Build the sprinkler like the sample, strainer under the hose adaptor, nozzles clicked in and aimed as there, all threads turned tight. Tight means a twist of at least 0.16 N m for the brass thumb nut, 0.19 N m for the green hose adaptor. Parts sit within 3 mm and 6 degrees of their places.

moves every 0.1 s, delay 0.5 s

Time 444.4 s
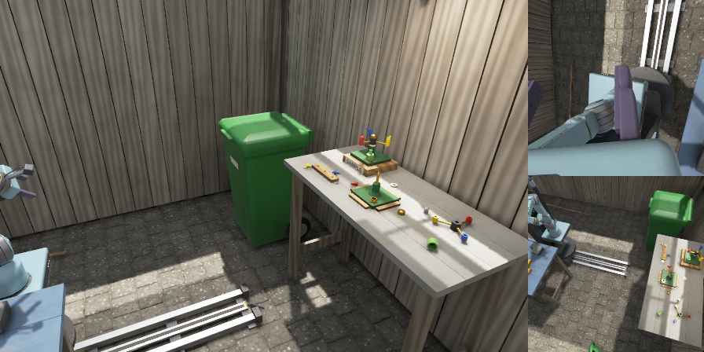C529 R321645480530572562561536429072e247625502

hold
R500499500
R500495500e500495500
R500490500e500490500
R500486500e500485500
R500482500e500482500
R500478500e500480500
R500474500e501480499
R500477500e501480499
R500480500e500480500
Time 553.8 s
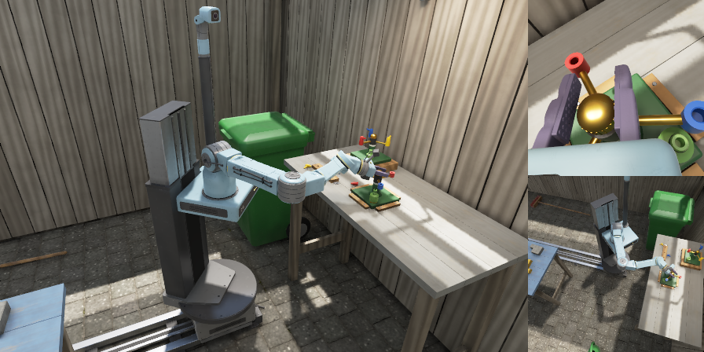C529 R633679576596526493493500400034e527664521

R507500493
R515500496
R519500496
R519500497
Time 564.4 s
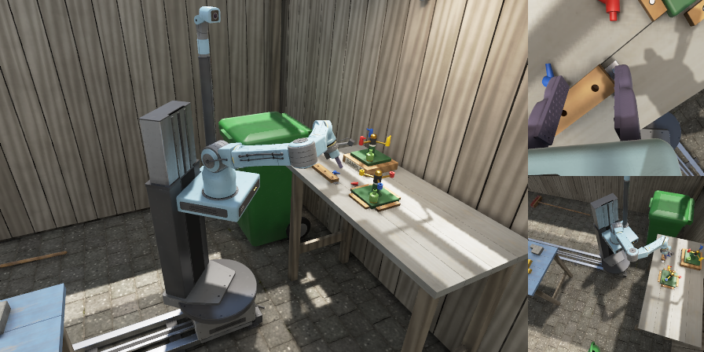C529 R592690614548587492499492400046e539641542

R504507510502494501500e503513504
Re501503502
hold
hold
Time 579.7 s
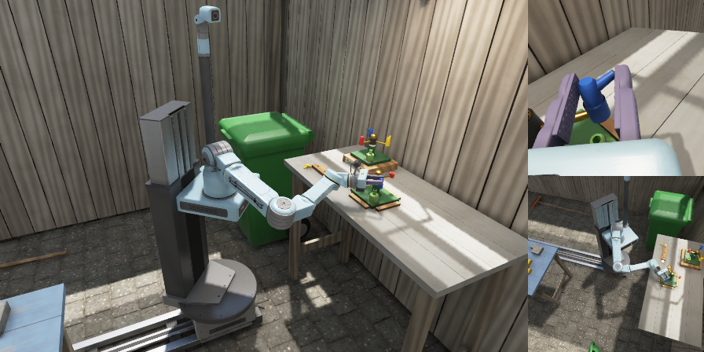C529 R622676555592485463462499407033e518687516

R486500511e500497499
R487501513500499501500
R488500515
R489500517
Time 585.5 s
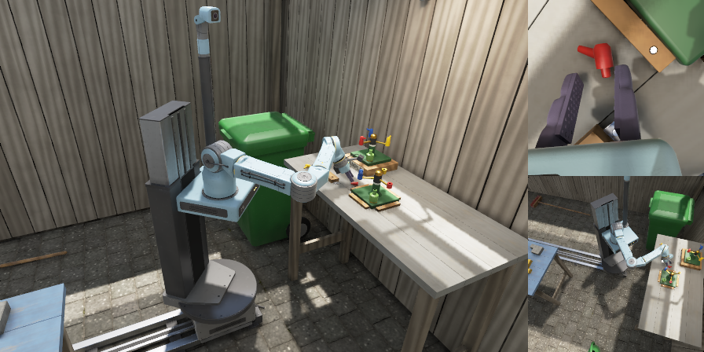C529 R607705605556582488479500402027e540673540

hold
hold
R501501502500501499495
R501501503500501499490
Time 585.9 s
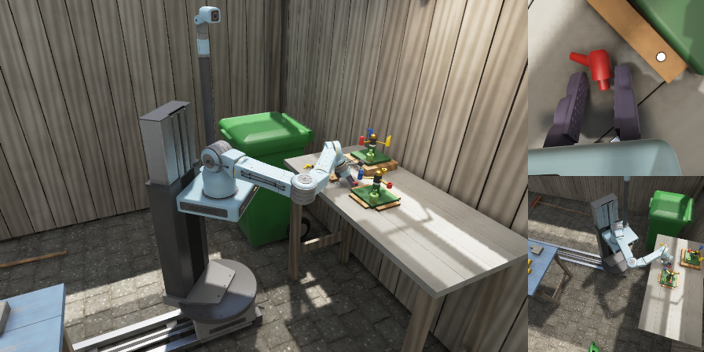C529 R608710605556582488479500402027e540676541

R501501503500500500475
hold
hold
hold
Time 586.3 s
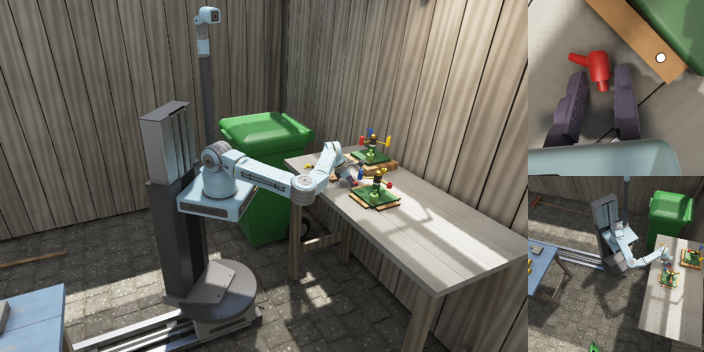C529 R608710605556582488478500402025e540677541

hold
hold
hold
R500493501500502500500
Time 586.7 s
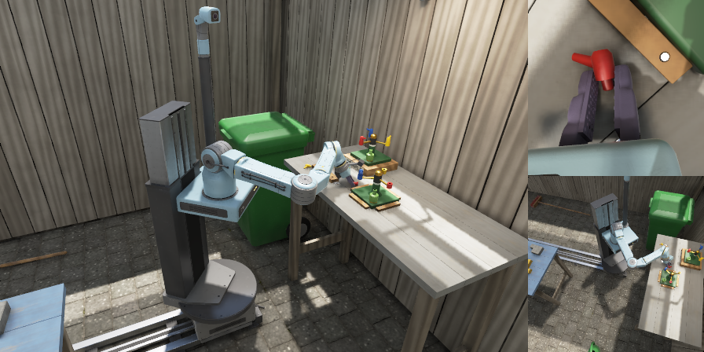C529 R608710606556582487478500402017e541677542

R500486502500505501500
R498485504500510501500e507481510
R497491506500514501500
R497495508500516501500
R496496508500516500500
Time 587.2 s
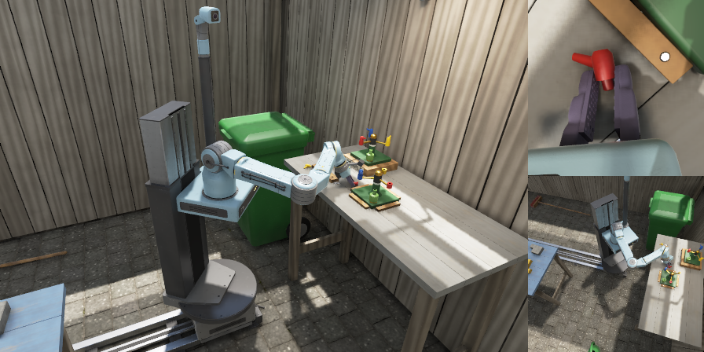C529 R608709606556582487477500403016e541676542

R496497508499516500500e508480519
R496499509499516500500e508483521
R496501510499516499500e507483521
R496502508499515499500
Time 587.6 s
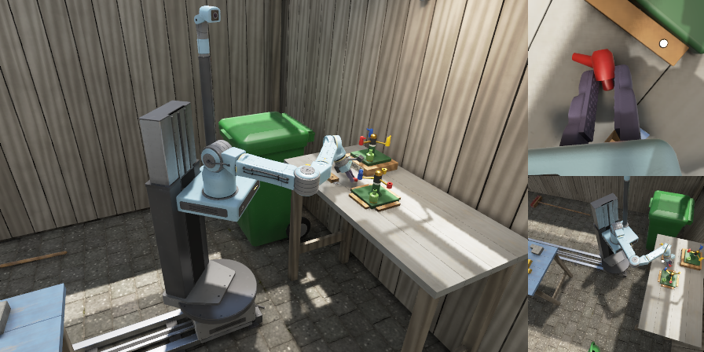C529 R608704608551583477459500409016e544667548

R498502504500509500500
hold
R500500500
hold
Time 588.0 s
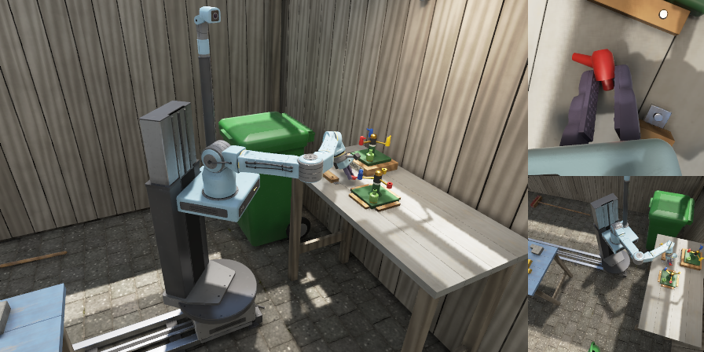C529 R606703612545582464438500421016e548658557

hold
hold
R499505500
R499510500
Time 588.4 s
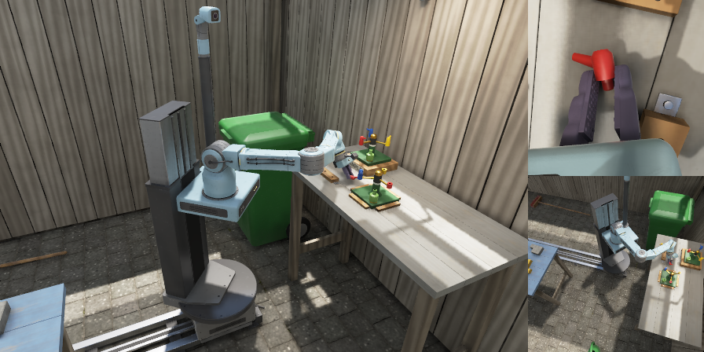C529 R605704613542582461432500426016e549656560

R500511500
R500510501e501510501
R500507501
R500505500
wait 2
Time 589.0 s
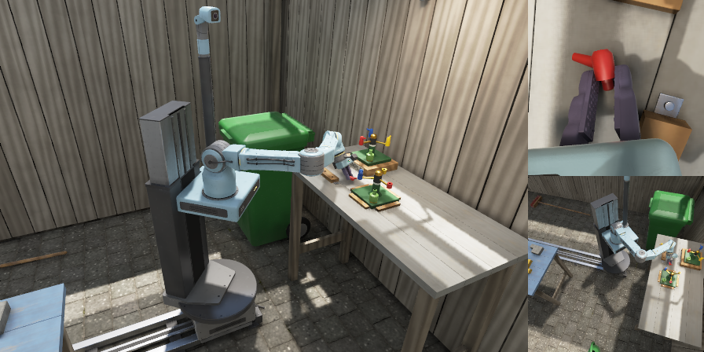C529 R605707613542582461432500426016e549657560

R500501500500500500510
hold
hold
hold
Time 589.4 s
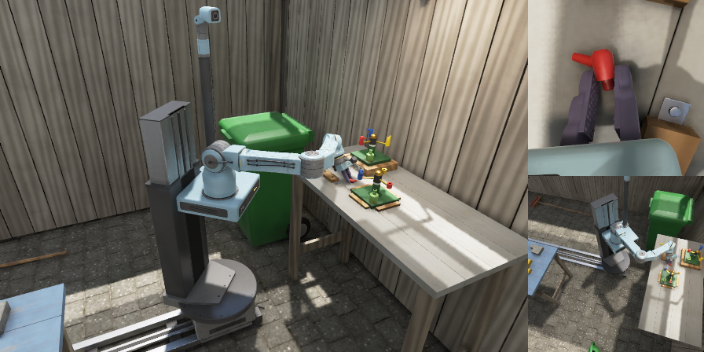C529 R605709614542582461432500426016e549660560

hold
R500500499
R498497499
R497489501
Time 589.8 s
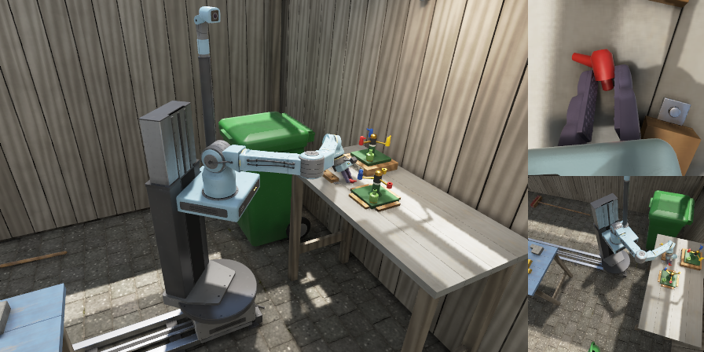C529 R605709613543582461432500426025e549660560

R496482504e500485503
R497486504e500489503
R499495501e500497501
hold
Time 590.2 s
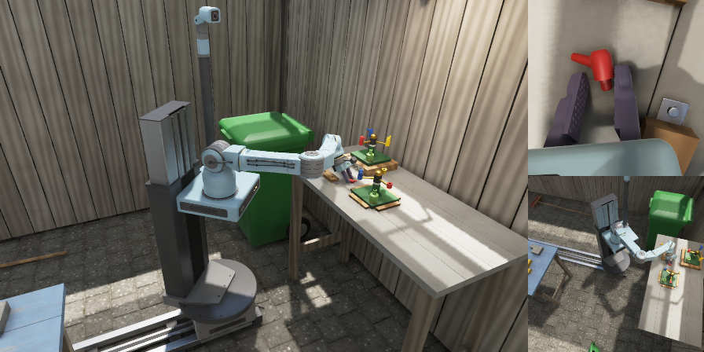C529 R605709613542582461432500426026e549659560

hold
R501497497504500504512
R502495495508500509522
R503493493510500511500e497506489
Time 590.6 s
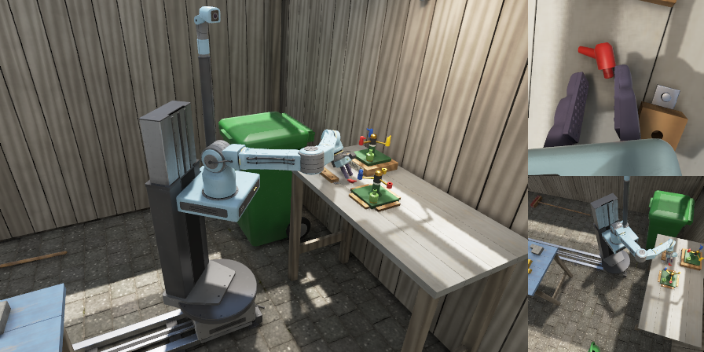C529 R603704614543582461432500426026e549655560

R503493494510500511516
R503494494510500511500
R503495494510500511500
R503497493510500511500
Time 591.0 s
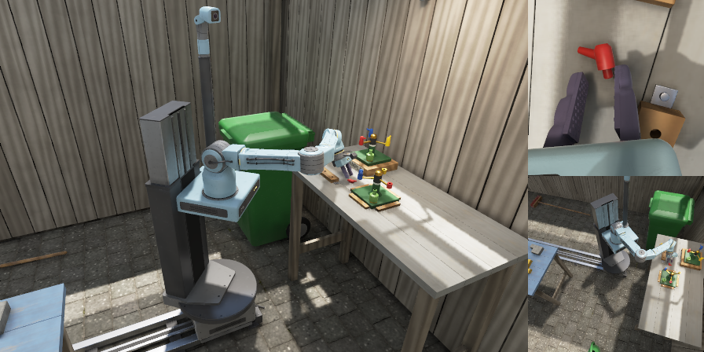C529 R604703613537586466432500426034e548655558

R503500493509500509500e498508494
R502501496506500506500e500509498
hold
R500500500
